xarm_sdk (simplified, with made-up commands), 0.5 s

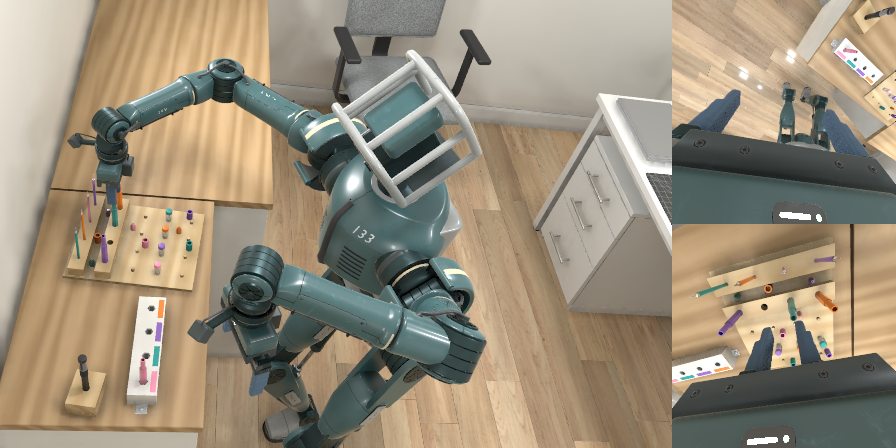R 485 -409 161, 0 0 -100, -42 -91 0, 30. L 439 253 451, 0 0 -100, 0 -100 0, 110. Base. Camera 734 791 1428, -41 -55 -72, -89 42 19
right.set_servo_cartesian([485.3, -409.4, 161.1, -179.9, -0.1, -24.9])
right.set_gripper_position(231)
left.set_servo_cartesian([439.5, 253.3, 450.6, 180.0, 0.0, 0.0])
left.set_gripper_position(850)
base.move(0.0, 0.0, 0.0)

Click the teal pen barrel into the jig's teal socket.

right.set_servo_cartesian([483.1, -425.1, 148.9, -180.1, -0.2, -24.9])
left.set_servo_cartesian([439.6, 253.5, 450.5, 180.0, 0.0, 0.0])
base.move(-0.2, -0.2, 0.0)
